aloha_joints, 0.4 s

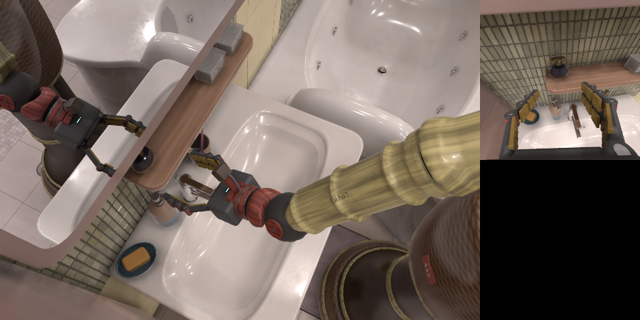R joints 8 5 78 65 -133 35 -25, 725 -206 61, 69 -53 -49, -61 -79 0, 94. Torso joints 465. Camera 623 130 807, -2 -44 -90, -100 8 -1
[0.144, 0.095, 1.361, 1.138, -2.321, 0.613, -0.440, 0.71, 0.465]

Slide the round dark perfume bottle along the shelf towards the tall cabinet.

done
